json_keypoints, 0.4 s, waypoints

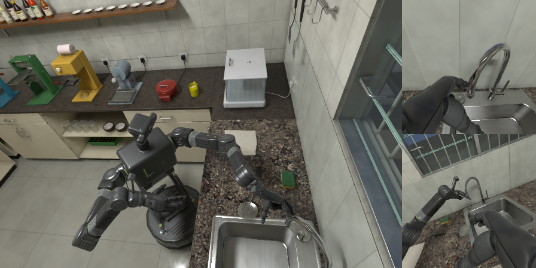R 440 -33 337, -21 79 -57, 97 26 0, 96, tips 15 -12 123, 21 106 124, 4 106 125, -13 107 122, -28 104 102. L 780 244 238, 54 -35 -77, -54 -84 0, 96, tips 15 12 123, 23 -106 124, 6 -106 125, -10 -40 66, -21 -39 60. Camera 990 -138 1206, -61 33 -72, 60 79 -15
{"right": {"points": [465.1, -127.7, 405.9, 384.2, -47.4, 336.9, 496.3, -17.7, 337.3], "thumb": [14.9, -12.0, 123.1], "index": [21.1, 105.6, 124.2], "middle": [3.9, 106.3, 125.3], "ring": [-12.5, 106.7, 121.6], "little": [-28.2, 104.4, 102.2]}, "left": {"points": [714.7, 285.4, 329.9, 748.4, 195.0, 238.0, 811.0, 292.7, 238.1], "thumb": [15.1, 12.3, 123.0], "index": [23.2, -105.7, 124.2], "middle": [5.9, -106.1, 125.3], "ring": [-10.1, -40.2, 66.5], "little": [-21.3, -39.1, 60.1]}}

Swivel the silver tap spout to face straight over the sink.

{"right": {"points": [464.3, -127.9, 406.0, 383.7, -47.3, 336.9, 495.9, -18.0, 337.6]}, "left": {"points": [705.6, 228.2, 329.7, 739.3, 137.9, 237.7, 801.8, 235.6, 237.8], "thumb": [15.0, 11.9, 123.1], "index": [23.7, -105.5, 124.1], "middle": [5.5, -106.2, 125.3], "ring": [-10.2, -39.3, 67.6], "little": [-21.1, -39.2, 60.1]}}
